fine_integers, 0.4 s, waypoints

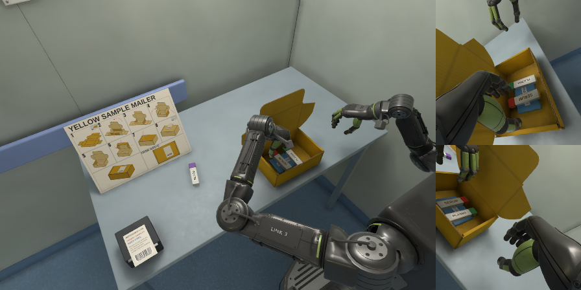R 441 -202 932, 17 7 -98, 92 34 19, 35, tips 15 22 124, 21 71 126, 4 72 126, -12 72 122, -27 74 109. L 497 66 913, 0 0 -100, -22 97 0, 58, tips 15 -10 125, 22 -84 126, 4 -83 125, -12 -83 122, -27 -86 109. Base. Camera 38 557 1687, 59 -30 -75, -50 -86 -5
44129,-20197,93214,17325,24901,2421,3480,1508,2184,12431,2143,7136,12588,389,7192,12562,-1238,7185,12168,-2748,7355,10949,49682,6643,91330,3543,-31211,63,5825,1543,-1008,12454,2150,-8358,12587,400,-8307,12533,-1225,-8333,12189,-2719,-8550,10898,0,0,0

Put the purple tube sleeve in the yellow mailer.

44117,-20164,93228,17322,24894,2409,3461,1499,2196,12431,2146,7214,12591,393,7138,12563,-1236,7190,12165,-2806,7353,10949,49430,13530,91132,10333,-29653,97,5837,1549,-1006,12455,2147,-8379,12587,404,-8349,12528,-1222,-8353,12190,-2717,-8506,10901,2,-1,0
